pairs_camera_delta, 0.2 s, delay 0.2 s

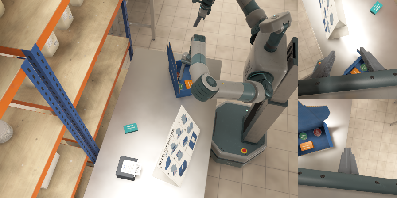R 322 -511 1811, -20 45 87, 24 -84 49, 0. L 234 -112 1575, -12 76 64, -89 -37 27, 79. Base. Camera 1626, -5 -51 -86

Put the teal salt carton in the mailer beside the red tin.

R: position x=-1 y=+0 z=+1 | L: position x=-124 y=+16 z=+0 rotation rx=+0.6 ry=+6.0 rz=+11.3 grip=+6 | base forward=+0 left=+0 turn_left=+0.0
